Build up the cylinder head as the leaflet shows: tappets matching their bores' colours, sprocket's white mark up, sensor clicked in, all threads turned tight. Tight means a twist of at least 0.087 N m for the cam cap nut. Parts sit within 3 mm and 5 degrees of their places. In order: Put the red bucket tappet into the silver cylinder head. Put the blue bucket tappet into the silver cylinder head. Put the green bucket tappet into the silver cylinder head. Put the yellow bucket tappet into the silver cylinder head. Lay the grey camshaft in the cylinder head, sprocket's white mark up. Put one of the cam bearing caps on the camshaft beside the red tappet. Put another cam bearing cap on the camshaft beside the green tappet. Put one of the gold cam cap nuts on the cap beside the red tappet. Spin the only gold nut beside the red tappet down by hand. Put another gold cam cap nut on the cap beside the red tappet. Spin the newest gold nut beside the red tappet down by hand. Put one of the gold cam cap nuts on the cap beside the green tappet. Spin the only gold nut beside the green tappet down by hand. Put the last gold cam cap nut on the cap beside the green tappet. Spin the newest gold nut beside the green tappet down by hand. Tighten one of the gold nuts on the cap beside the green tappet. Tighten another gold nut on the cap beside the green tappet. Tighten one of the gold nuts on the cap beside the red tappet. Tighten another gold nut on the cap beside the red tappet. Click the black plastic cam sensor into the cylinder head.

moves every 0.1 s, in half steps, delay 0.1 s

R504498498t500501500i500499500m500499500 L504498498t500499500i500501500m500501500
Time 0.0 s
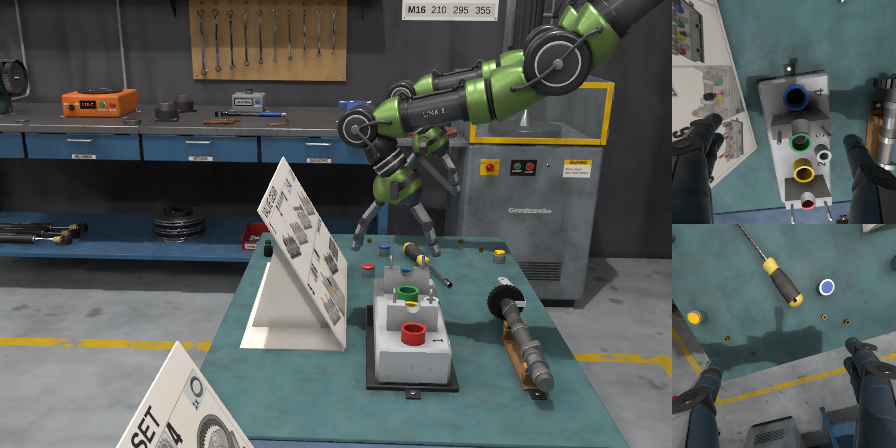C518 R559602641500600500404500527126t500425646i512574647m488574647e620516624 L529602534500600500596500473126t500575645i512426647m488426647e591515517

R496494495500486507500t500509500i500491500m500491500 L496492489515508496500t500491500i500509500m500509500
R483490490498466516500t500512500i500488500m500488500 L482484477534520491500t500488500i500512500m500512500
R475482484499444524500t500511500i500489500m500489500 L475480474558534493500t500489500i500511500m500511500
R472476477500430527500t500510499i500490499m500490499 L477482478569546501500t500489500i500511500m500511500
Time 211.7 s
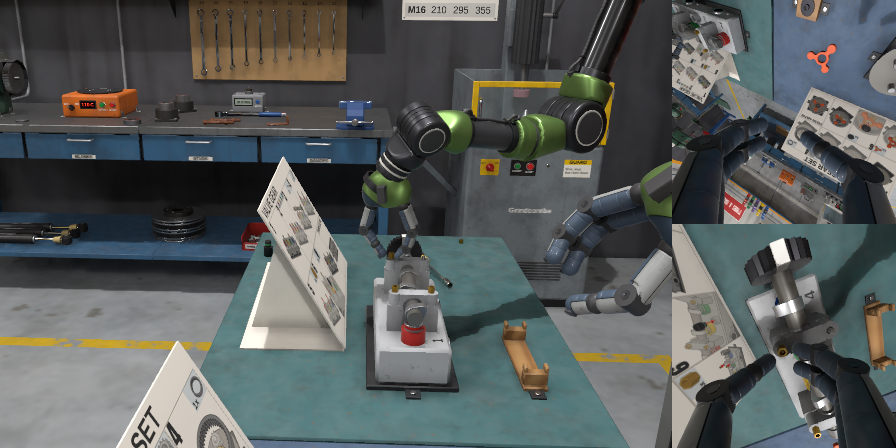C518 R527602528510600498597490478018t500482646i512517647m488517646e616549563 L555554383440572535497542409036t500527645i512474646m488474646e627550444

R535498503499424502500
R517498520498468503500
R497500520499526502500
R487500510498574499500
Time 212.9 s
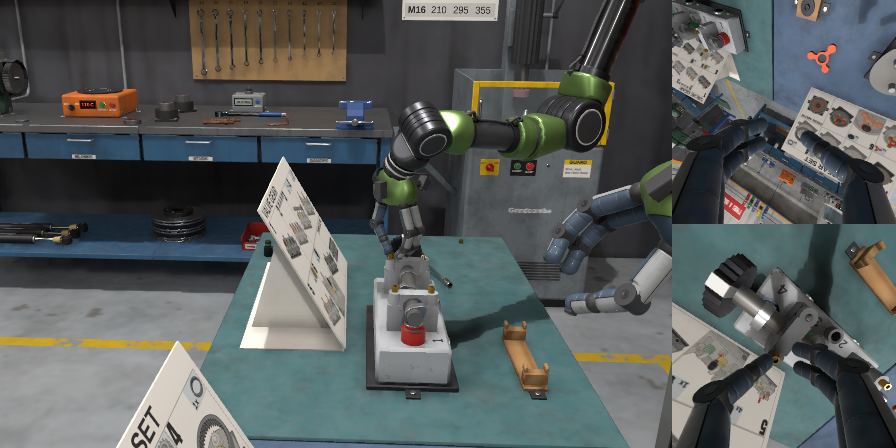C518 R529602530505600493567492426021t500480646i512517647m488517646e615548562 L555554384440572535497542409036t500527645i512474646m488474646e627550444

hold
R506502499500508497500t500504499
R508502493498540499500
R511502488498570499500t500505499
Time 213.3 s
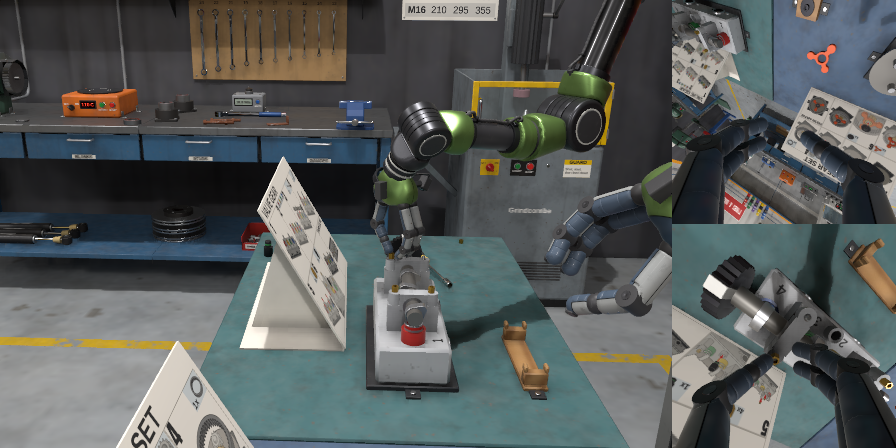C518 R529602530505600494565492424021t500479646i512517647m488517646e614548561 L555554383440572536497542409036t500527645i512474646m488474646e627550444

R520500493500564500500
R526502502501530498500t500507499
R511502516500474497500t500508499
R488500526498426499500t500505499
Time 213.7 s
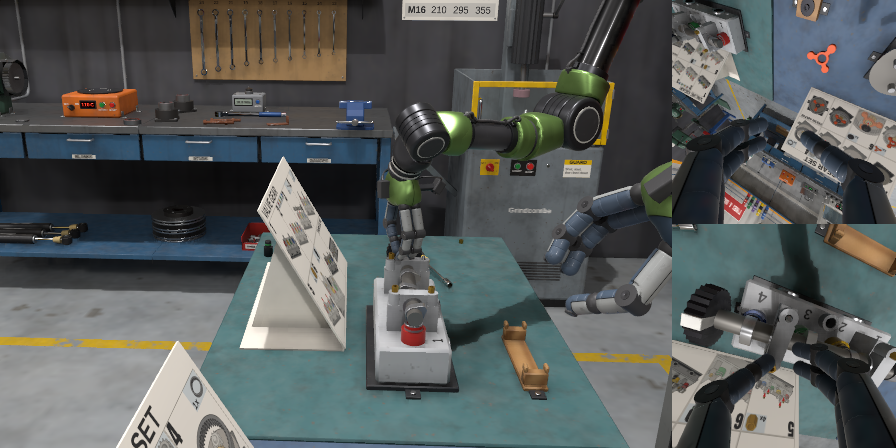C518 R532602529503600492540492409017t500483645i512517647m488517646e612546559 L555554383440572535497542409036t500527645i512474646m488474646e627550444

R470500520498398499500t500499500
R465498504499388502500t500496501
R476500482499386502500t500495501
R494500468500384503500
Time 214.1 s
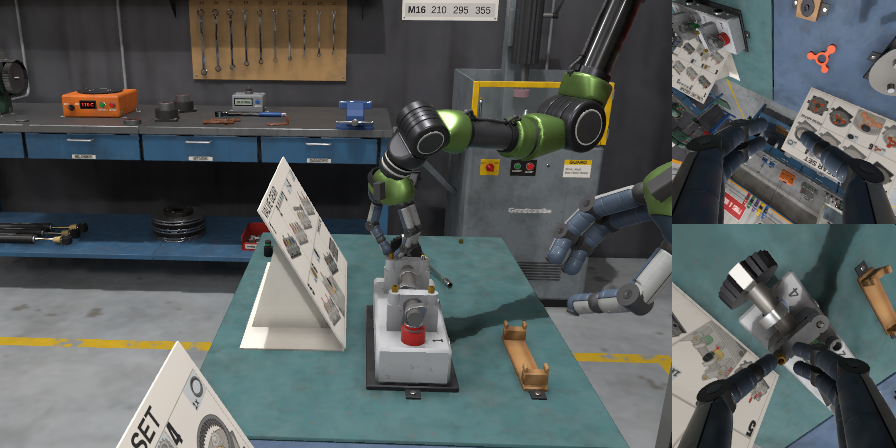C518 R527602531508600495584490446017t500483645i512517647m488517646e615548563 L555554383440572535497542409036t500527645i512474646m488474646e627550444

R520498470500384503500t500499500
R537496480499392502500
R534498505499424502500
R517498520499468502500
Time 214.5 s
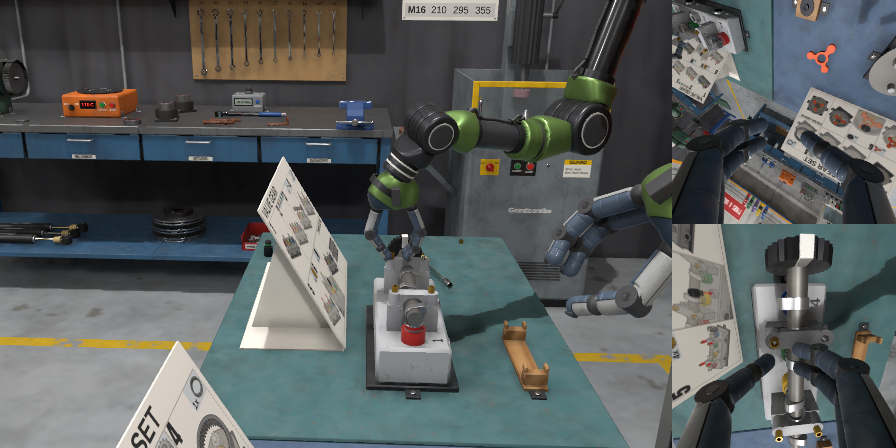C518 R530602527509600501599491510018t500482646i512517647m488517646e619550565 L555554383440572536497542409036t500527645i512474646m488474646e627550444

R497500520499526502500
R487500510498574499500
R486500505498604499500
R492500507500614500500
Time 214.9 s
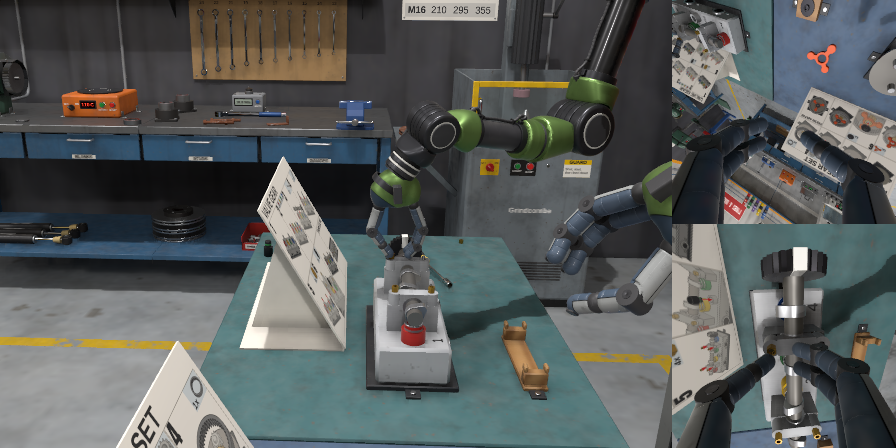C518 R530602529509600499599491493018t500482645i512517647m488517646e621550566 L555554383440572535497542409036t500527645i512474646m488474646e627550444

R501500508502616501500
R510500507502616501500
R514500501501616498500
R518502493501608498500t500502500
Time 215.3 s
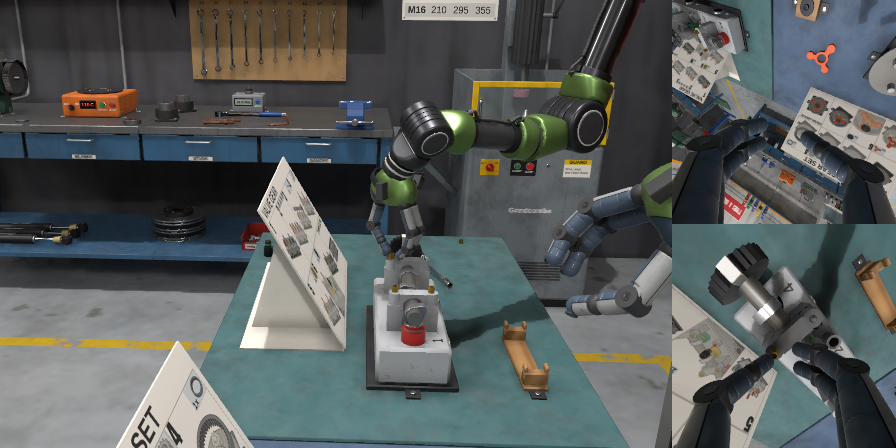C518 R529601529505600493572491431020t500480646i512517647m488517646e616548562 L555554383440572535497542409036t500527645i512474646m488474646e627550444

R524504495501576498500
R525504503501532498500t500503500
R510504517500474497500t500503500
R487500525500426497500
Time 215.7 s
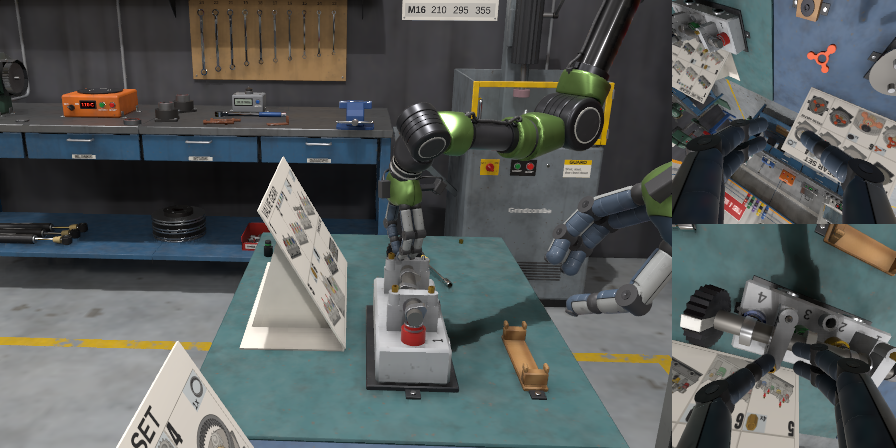C518 R532602529502600492539492408018t500482646i512517647m488517646e613547560 L555554383440572536497542409036t500527645i512474646m488474646e627550444

R470500520500396497500t500500499
R465498504500386500500t500499500
R477498481499386502500
R494498468499386502500
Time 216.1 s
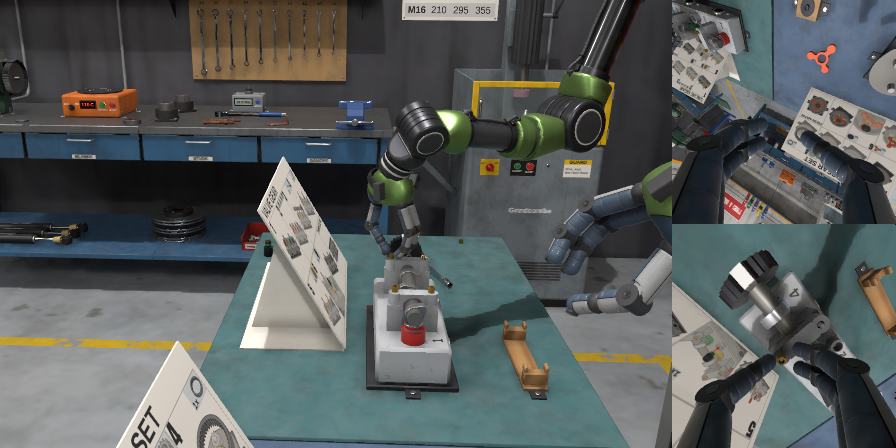C518 R527602531509600495584490446018t500482645i512517647m488517646e615548563 L555554383440572535497542409036t500527645i512474646m488474646e627550444

R521498468499384502500
R537498480498390503500
R535498503498424503500
R517498520498468503500
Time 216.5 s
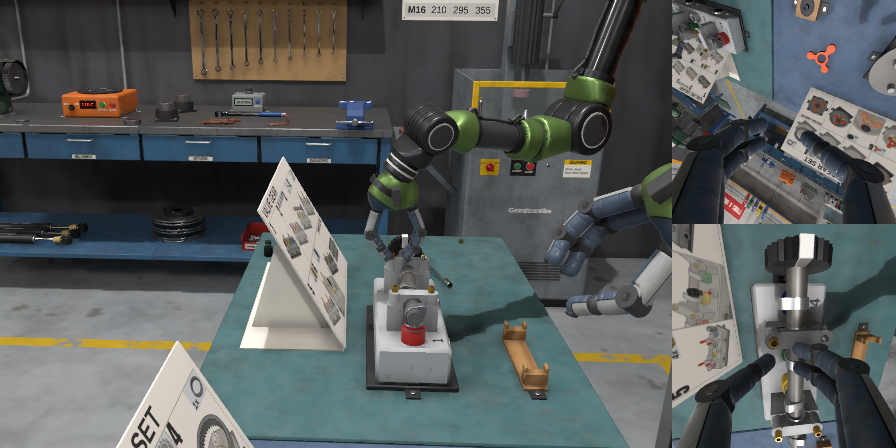C518 R530602527509600501599491511018t500482646i512517647m488517646e619550565 L555554383440572536497542409036t500527645i512474646m488474646e627550444

R497498520500528500500
R487500510498574499500
R485498504500604500500
R491500506500614500500
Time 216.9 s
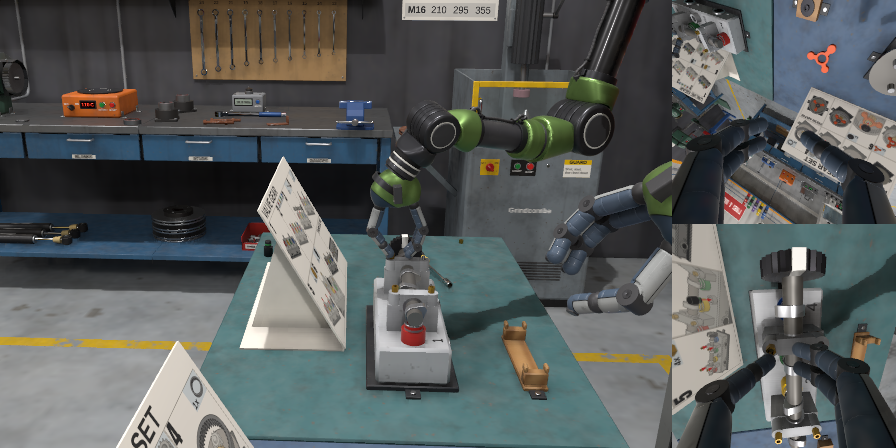C518 R530602529509600499599491493017t500483645i512517647m488517646e621550566 L555554383440572535497542409036t500527645i512474646m488474646e627550444

R500500510502616501500
R508500509500616500500t500499500
R514502501501616498500
R516504492501608498500
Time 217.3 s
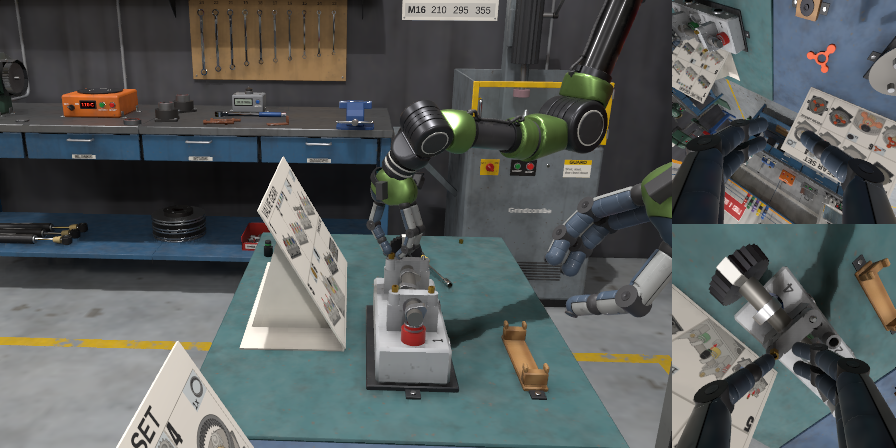C518 R529601530506600493572491431019t500481645i512517647m488517646e616548562 L555554383440572535497542409036t500527645i512474646m488474646e627550444

R522504494501576498500
R523506502501532498500
R510506517500472497500t500502500
R488500526500426497500
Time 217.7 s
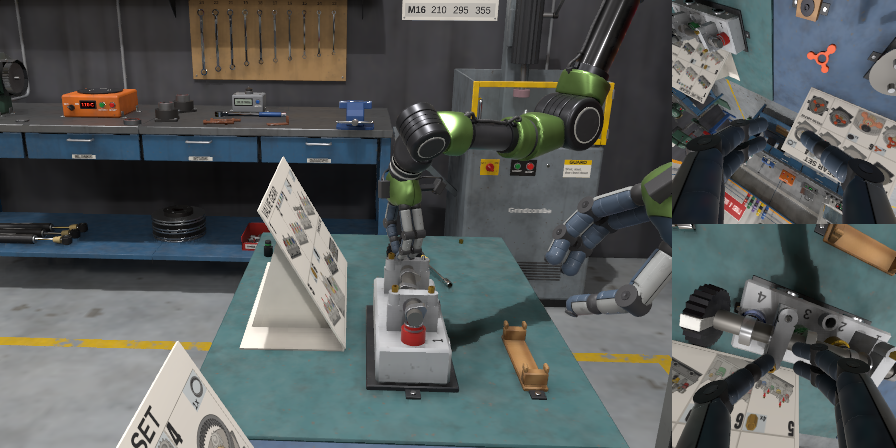C518 R532602529503600492539492408019t500481645i512517647m488517646e612547559 L555554383440572536497542409036t500527645i512474646m488474646e627550444

R470498520500396497500
R464496505500394500500
R475498497500424503500
R488498496
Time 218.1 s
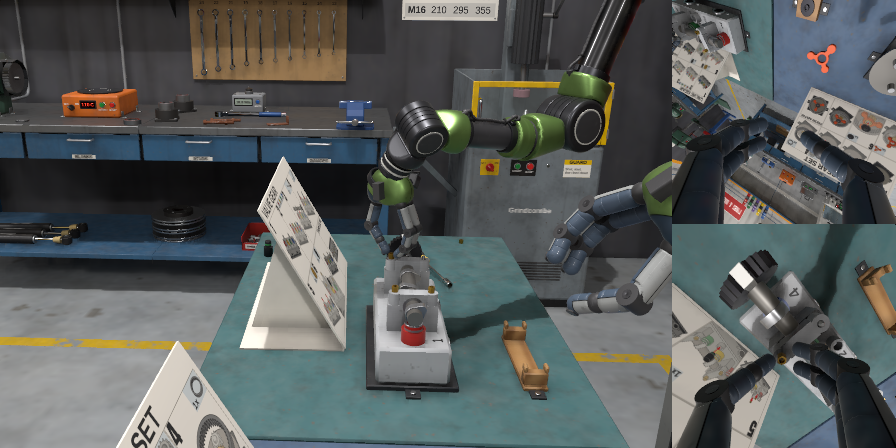C518 R527602532508600495582490444018t500482645i512517647m488517646e614548562 L555554384440572535497542409036t500527645i512474646m488474646e627550444

R498500499499488502500
hold
hold
R505498486500462500500
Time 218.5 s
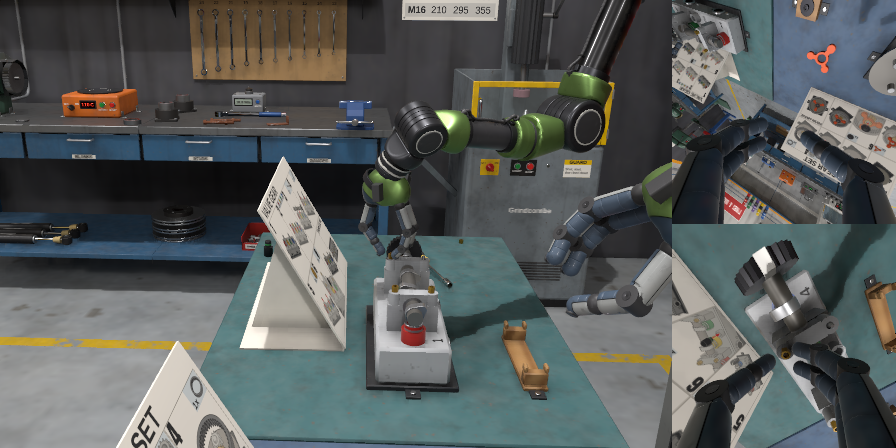C518 R526602531508600496588491453018t500482645i512517647m488517646e615548563 L555554383440572536497542409036t500527645i512474646m488474646e627550444

R510498473500422500500
R526498472499392502500
R537498480499392502500
R533498492499424502500
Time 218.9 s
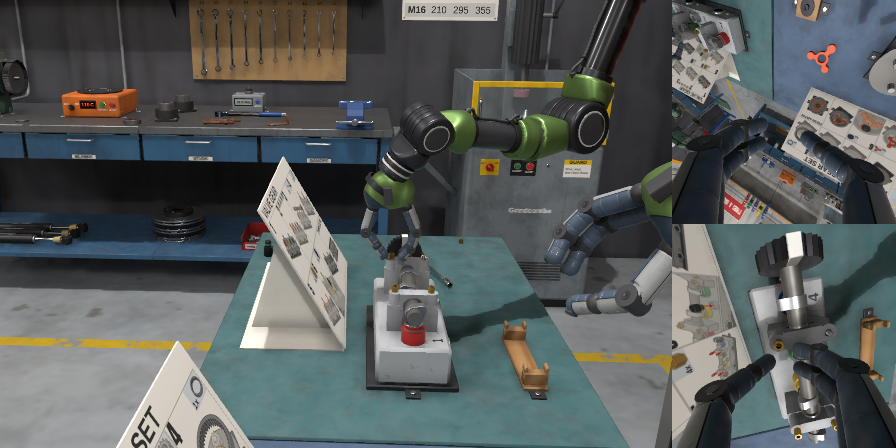C518 R528602527509600500599491496018t500482645i512517647m488517646e617549564 L555554383440572536497542409036t500527645i512474646m488474646e627550444

hold
hold
hold
hold
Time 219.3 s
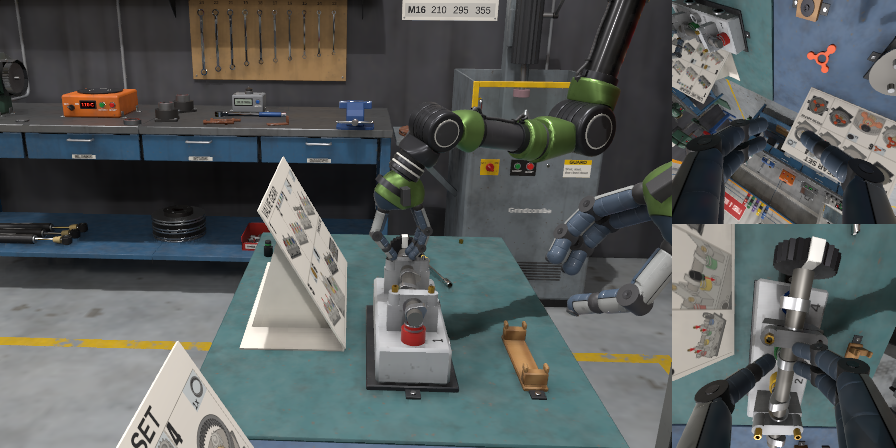C518 R531602526508600502598491520018t500482645i512517647m488517646e621551566 L555554383440572535497542409036t500527645i512474646m488474646e627550444

R510472517500510500500
R519448539499522502500
R535446573499540502500
R548466603499554502500
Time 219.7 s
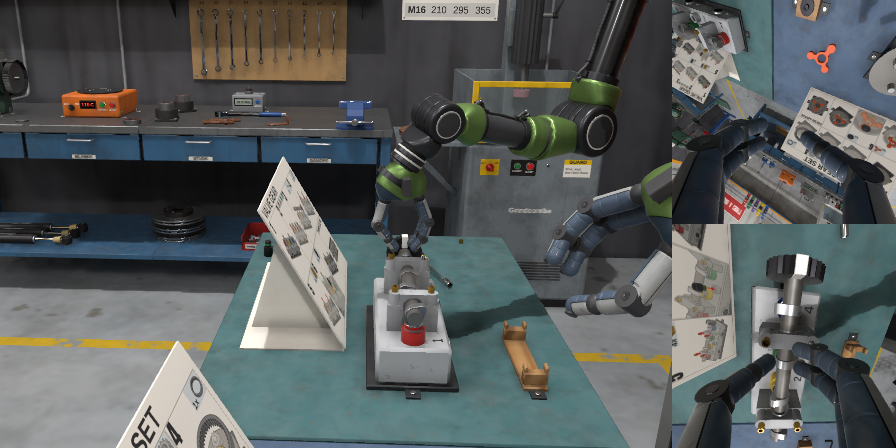C518 R533597530508600501599492513018t500482645i512517647m488517646e623551567 L555554383440572536497542409036t500527645i512474646m488474646e627550444

R557490622500566500500
R558502627502574501500
R556510626502578501500
R554514622503580502500
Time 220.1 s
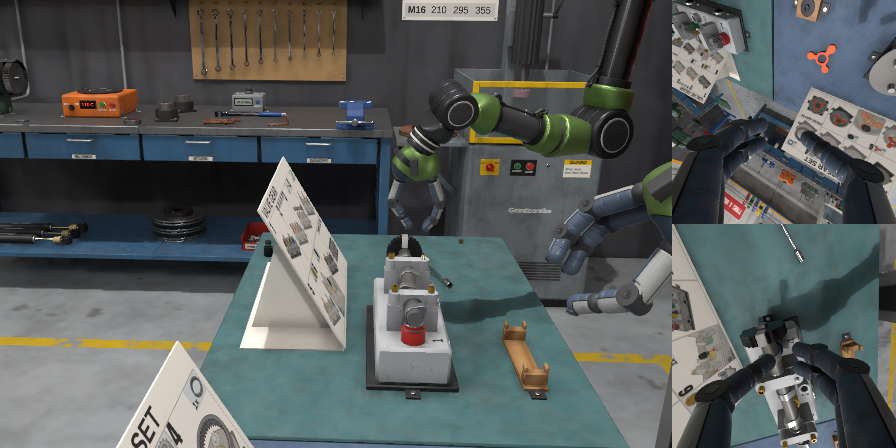C518 R542594550507600497596493473018t500482645i512517647m488517646e634554574 L555554383440572536497542409036t500527645i512474646m488474646e627550444

R552518615503580502500
R550522611504580501500
R549524608503582500500
R549526606503582500500
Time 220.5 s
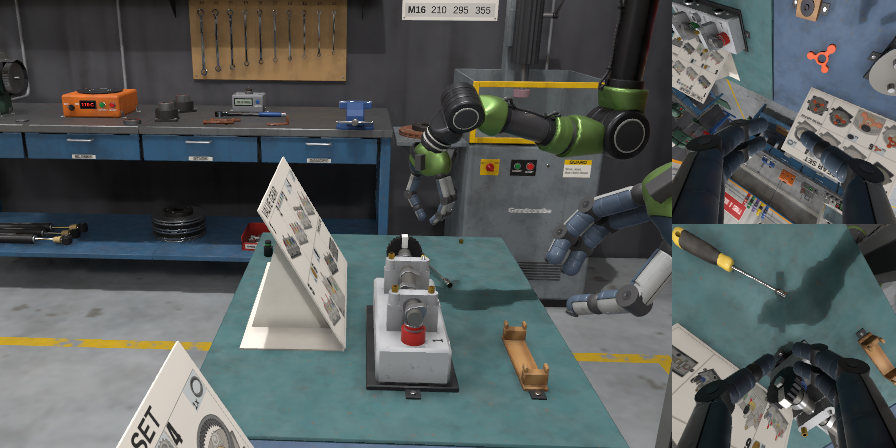C518 R550598570504600495573494432018t500482645i512517647m488517646e644555578 L555554383440572536497542409036t500527645i512474646m488474646e627550444

R547528604503582500500
R547530602504580501500
R547532602506580499500
R548534600506580499500
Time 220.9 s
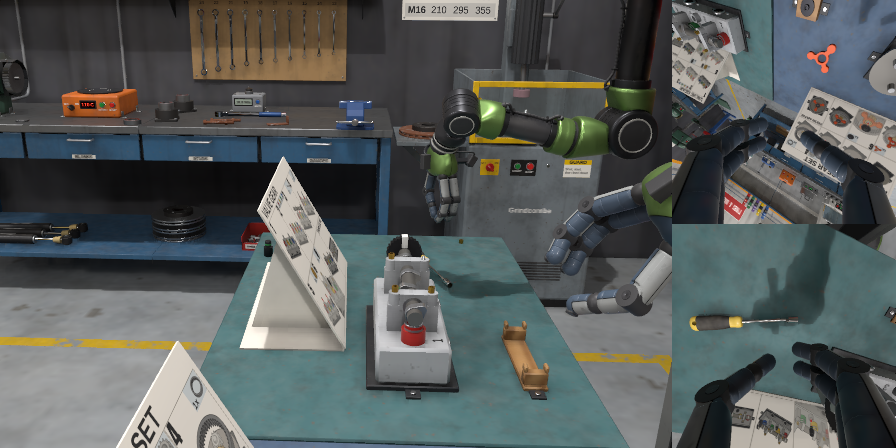C518 R558602588501600495532495405018t500482645i512517647m488517646e649555578 L555554383440572536497542409036t500527645i512474646m488474646e627550443

R545536600504580498500
R547538602503580500500
R546540603503580500500
R547542604504580498500
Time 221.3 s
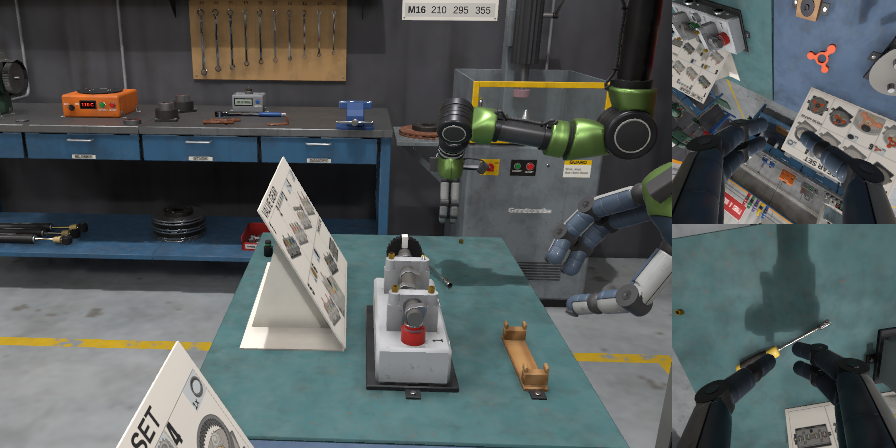C518 R566609605499600496484496401018t500482645i512517647m488517646e649555578 L555554383440572536497542409036t500527645i512474646m488474646e627550443

R549542608504580498500
R552544611504580498500
R552546615504580498500
R553550616502576497500
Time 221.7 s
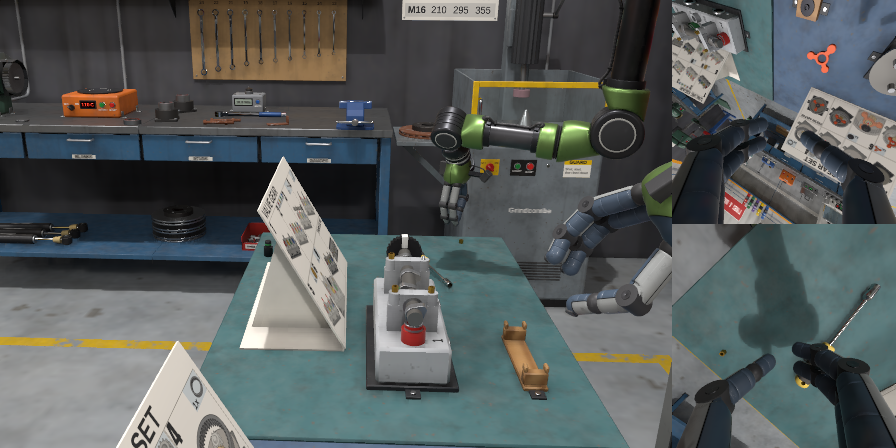C518 R574616624498600498440497420018t500482645i512517647m488517646e645555578 L555554383440572536497542409036t500527645i512474646m488474646e627550443

R550552614502568497500
R549552606502560497500
R539554586502544497500
R529550561501530498500
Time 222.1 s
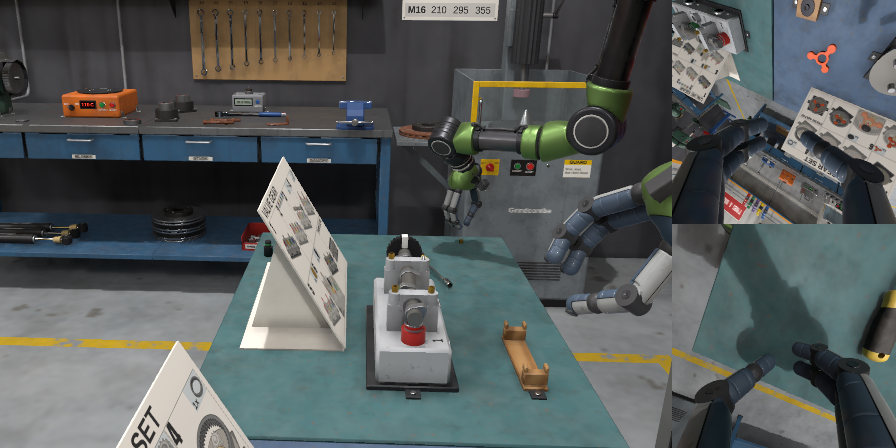C518 R583625643500600499413499451018t500482645i512517647m488517646e637554584 L555554383440572535497542409036t500527645i512474646m488474646e627550443

R516536532
R508518513
hold
hold
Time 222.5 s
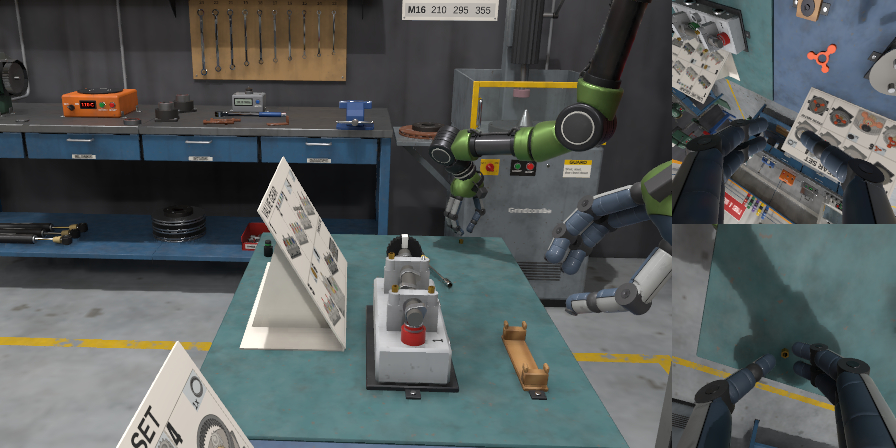C518 R585631649500600499409500459018t500482645i512517647m488517646e633553589 L555554384440572535497542409036t500527645i512474646m488474646e627550444

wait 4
R500500500
hold
hold
hold
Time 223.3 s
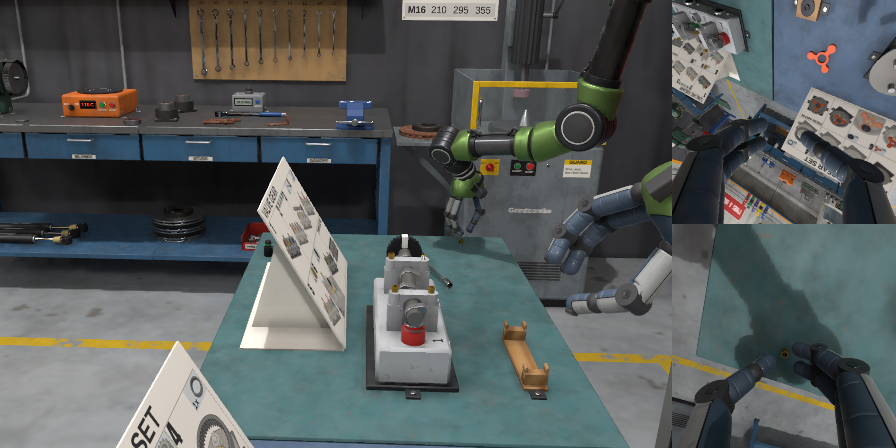C518 R585631649500600500409500459018t500482645i512517647m488517646e633553589 L555554384440572535497542409036t500527645i512474646m488474646e627550444

R503510502500484500500
R503520502500466500500
R506528502500454500500
R504528501500452500500
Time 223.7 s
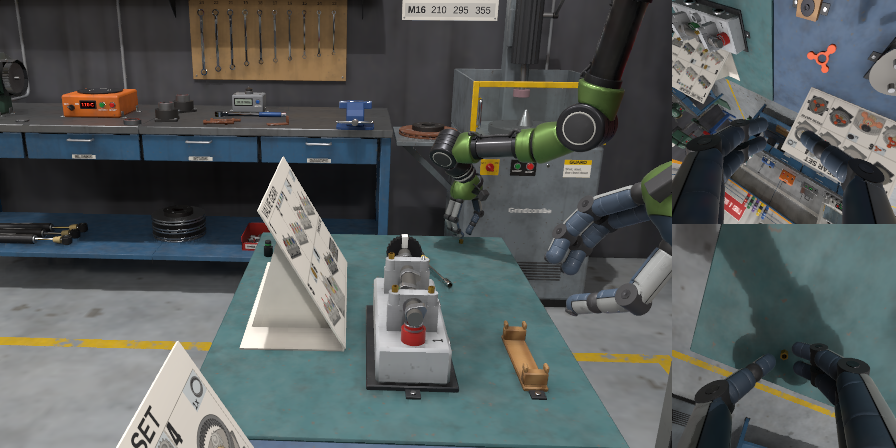C518 R585634649500600499414500448018t500482645i512517647m488517646e634553588 L555554384440572535497542409036t500527645i512474646m488474646e627550444

R504528501502464501500
R502524501502480501500
R502516501
hold
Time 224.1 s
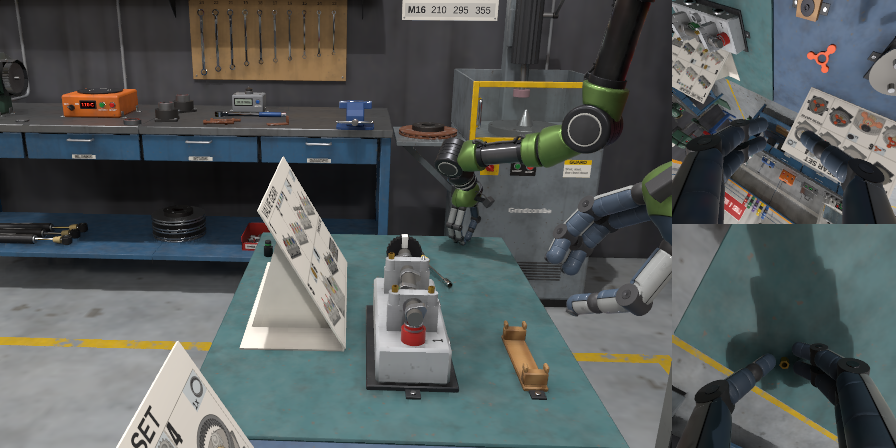C518 R586638649500600500426500433018t500482645i512517647m488517646e636554586 L555554383440572535497542409036t500527645i512474646m488474646e627550444

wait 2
R502502501t500504500i500495500m500495500
hold
Rt500504500
R502502501t500504500i500495500m500495500
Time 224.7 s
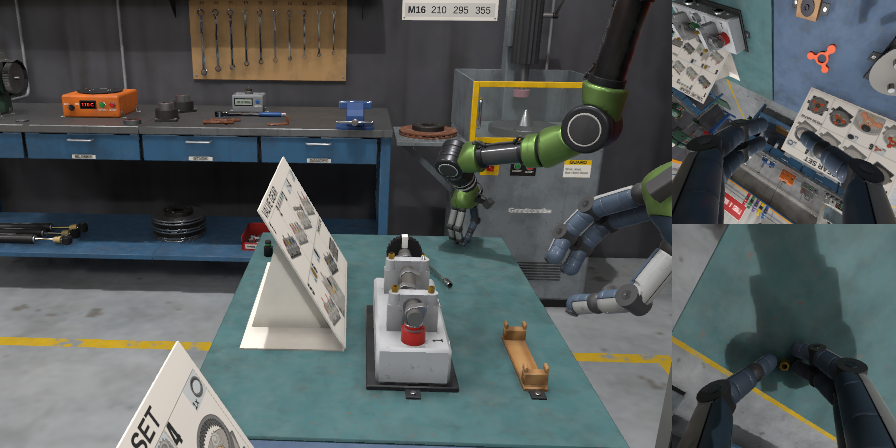C518 R586639649500600500426500433013t500485645i512514647m488514647e635554587 L555554383440572535497542409036t500527645i512474646m488474646e627550444

Rt500504500i500495500m500495500
Rt500504500i500495500
Rt500502500i500495500m500498500
R500500500500498500500t500499500i500495500m500501500
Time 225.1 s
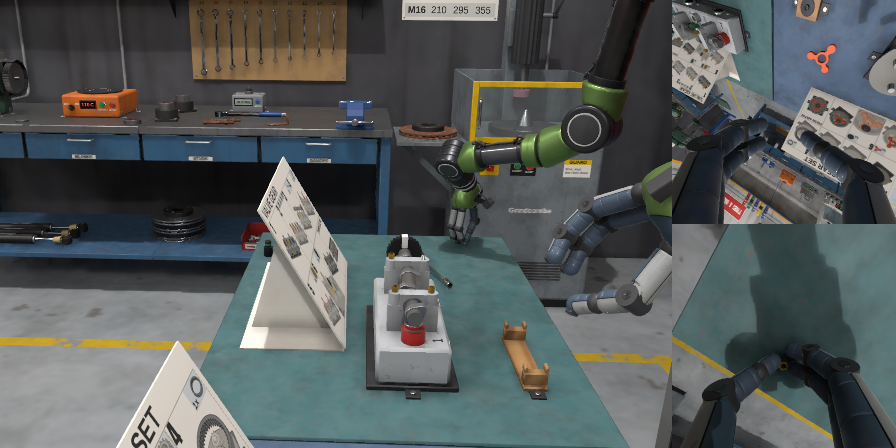C518 R586639650500600500426500433005t500488645i512509647m488510647e635554587 L555554383440572535497542409036t500527645i512474646m488474646e627550444

R497484490500494500500t500503499i500499499m500497499
R491466476500488500500t500505498i500498498m500495498
R482446447500476500500
R473438423500462500500
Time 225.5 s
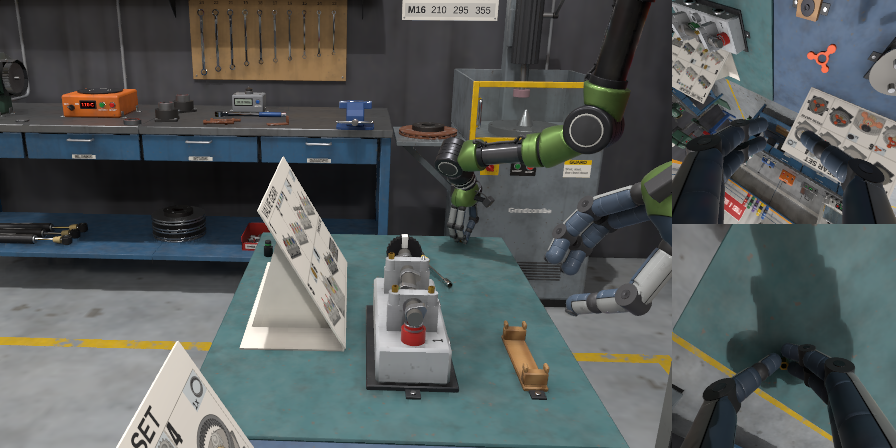C518 R585636648500600500428500430002t500489645i512506646m488510647e637554585 L555554384440572535497542409036t500527645i512474646m488474646e627550444

R467434403499448502500m500494498
R463434395497440500500
R462436393497434500500
R460436393500428500500
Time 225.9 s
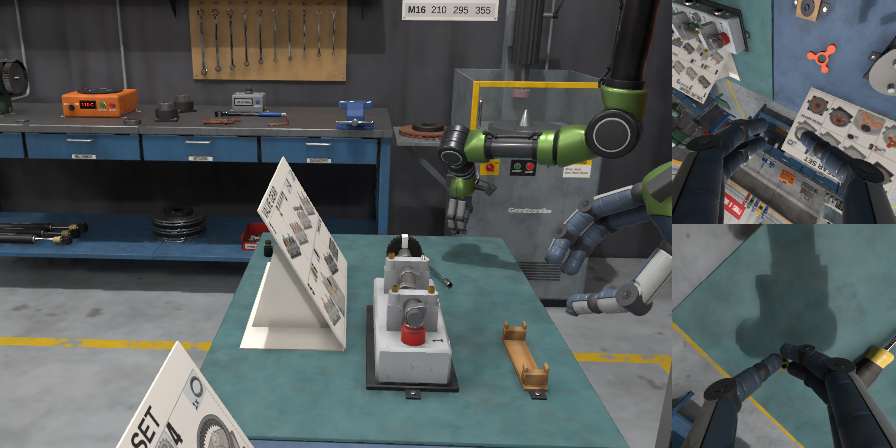C518 R579625633500600500450500414000t500490645i512505645m488510647e646555578 L555554383440572535497542409036t500527645i512474646m488474646e627550444

R461438394500426500500
R460440396499424502500
R463442398497424500500
R464444401497422500500
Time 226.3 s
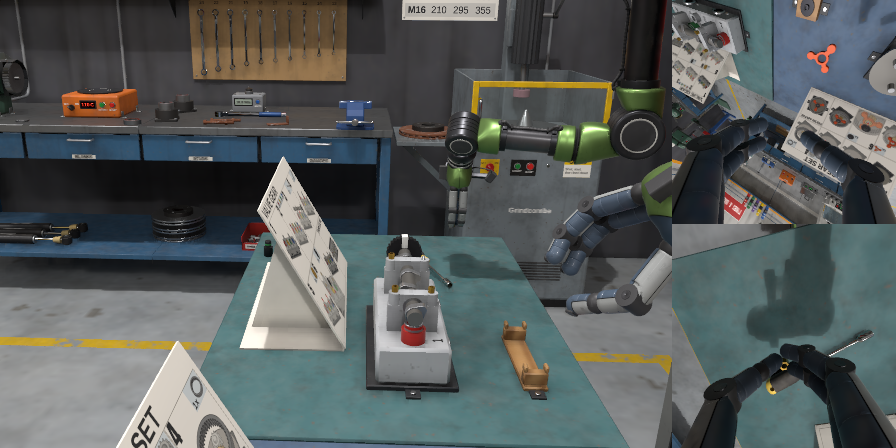C518 R572614614500600501491501400000t500490645i512505645m488510647e654554576 L555554383440572535497542409036t500527645i512474646m488474646e627550444

R462446403497422500500
R462450403497422500500
R464452401497422500500
R462454400499422502500
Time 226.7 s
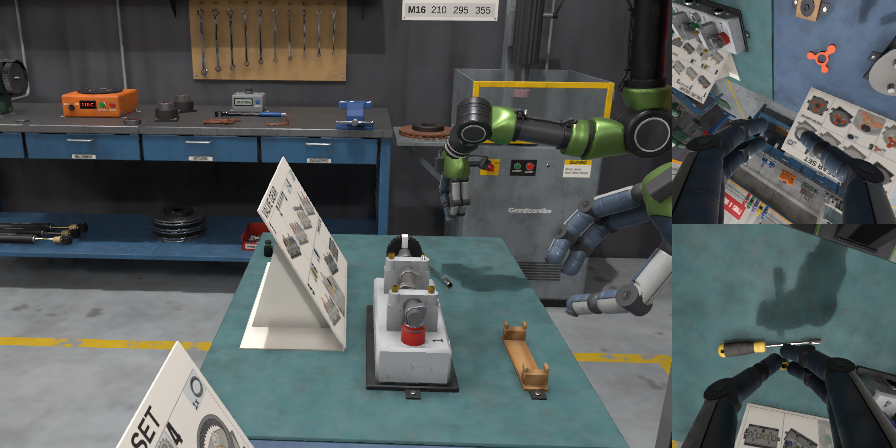C518 R566605597500600501537500407000t500490645i512505645m488510647e658554578 L555554383440572535497542409036t500527645i512474646m488474646e627550444

R462456397499424502500
R460460396497424500500
R460464393497424500500
R458466392497422500500
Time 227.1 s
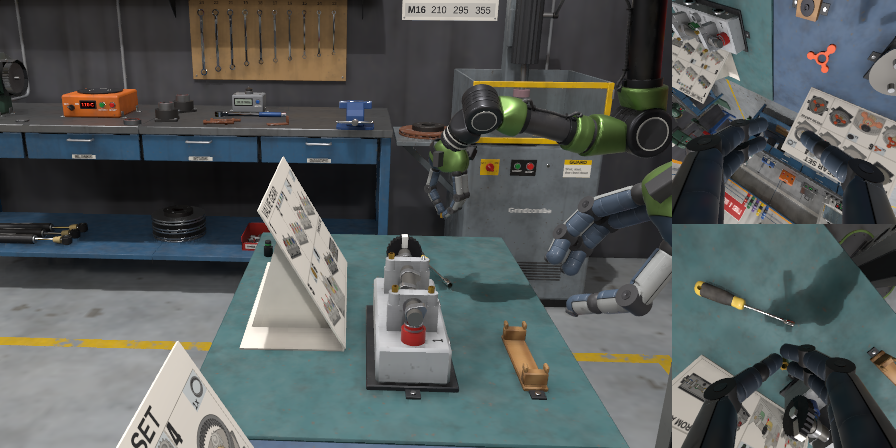C518 R559597579500600501575500433000t500490645i512505645m488510647e656554580 L555554383440572535497542409036t500527645i512474646m488474646e627550444

R456468385497422500500
R455474382497424500500
R453478378497428500500
R453484378497432500500
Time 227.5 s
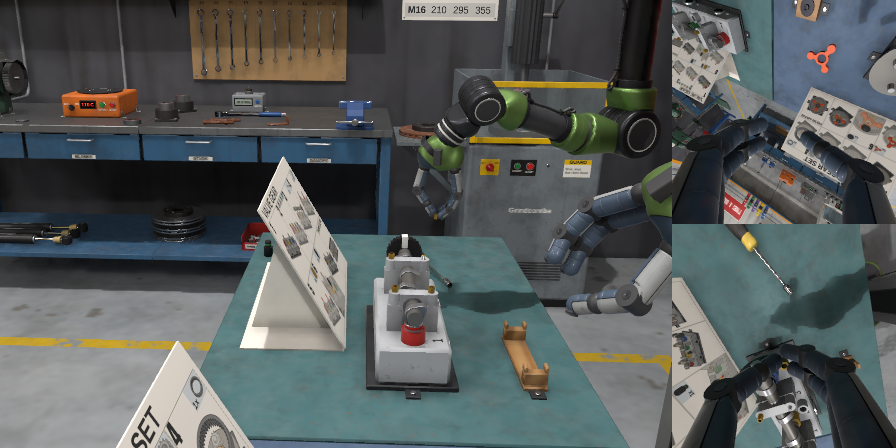C518 R551592559500600501597500474000t500490645i512505645m488510647e649555579 L555554383440572535497542409036t500527645i512474646m488474646e627550444

R455494382497440500500
R460506393497448500500
R469528420497460500500
R481542451499472502500
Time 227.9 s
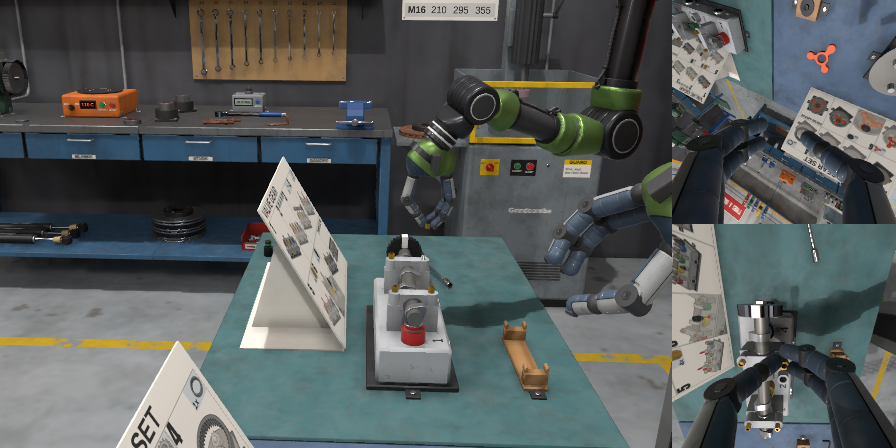C518 R544591538501600501599499511000t500490645i512505645m488510647e638554574 L555554383440572535497542409036t500527645i512474646m488474646e627550444

R493536480
R499518494499494502500
hold
hold
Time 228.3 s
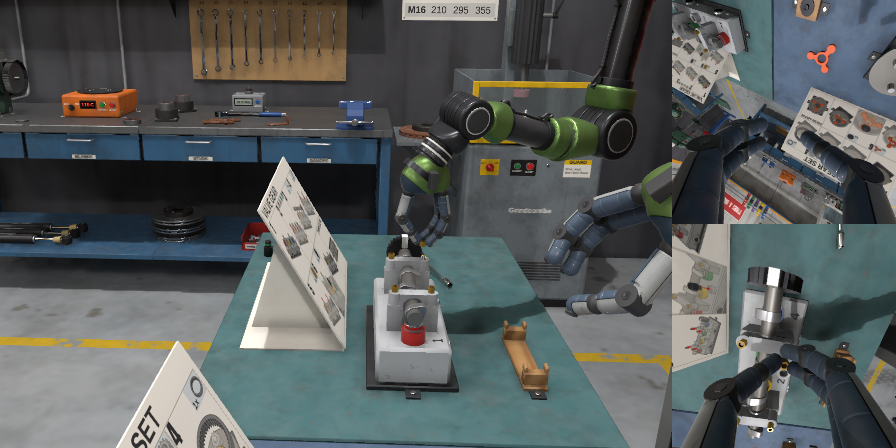C518 R541596532500600501597500523000t500490645i512505645m488510647e635554573 L555554383440572535497542409036t500527645i512474646m488474646e627550444

R502500501
R502502501
R502508501
R503516502
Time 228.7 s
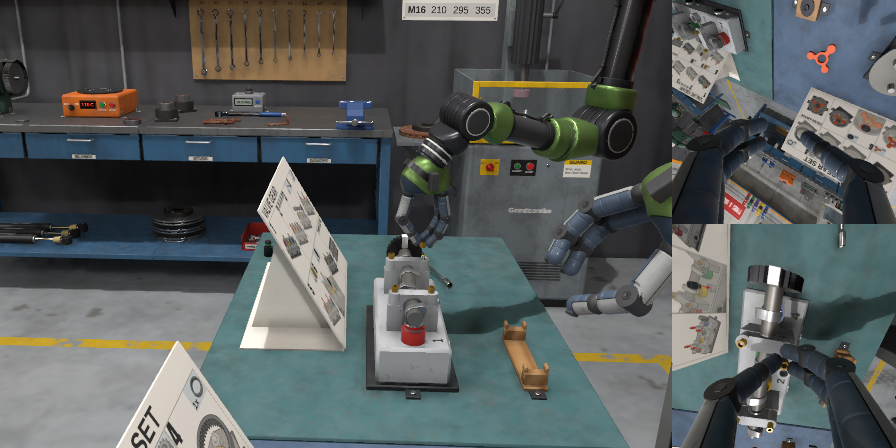C518 R541597531500600500597500524000t500490645i512505645m488510647e635554573 L555554383440572535497542409036t500527645i512474646m488474646e627550444

R503522502
R503522502
R503516502
R503512502
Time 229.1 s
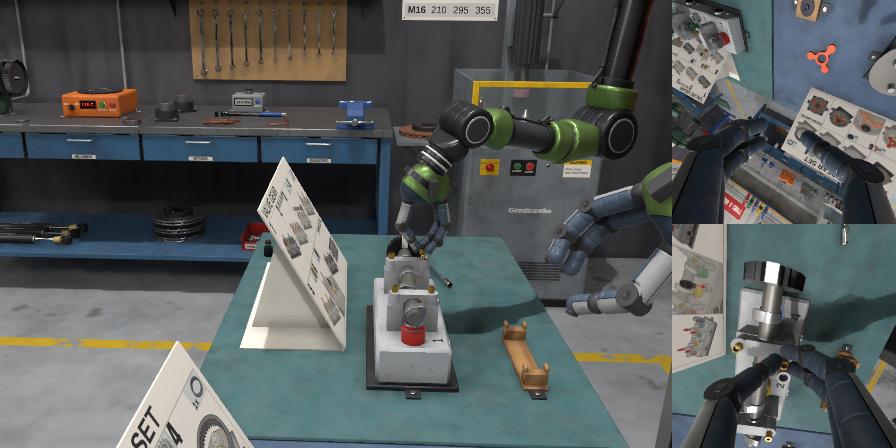C518 R541600532500600500597500524000t500490645i512505645m488510647e636554573 L555554383440572535497542409036t500527645i512474646m488474646e627550444

R502508501
R502506501499502502500
R502504501500514500500
R503504502500532500500
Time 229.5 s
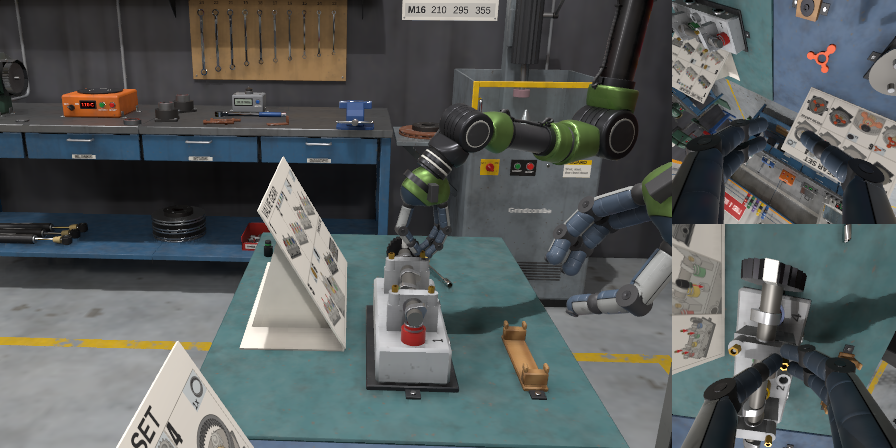C518 R541602531500600500597500523000t500490645i512505645m488510647e636554573 L555554383440572535497542409036t500527645i512474646m488474646e627550444

R505502504500558500500
R506502502500582500500
R506500502500600500500
R506498499500610500500t500502499m500493497
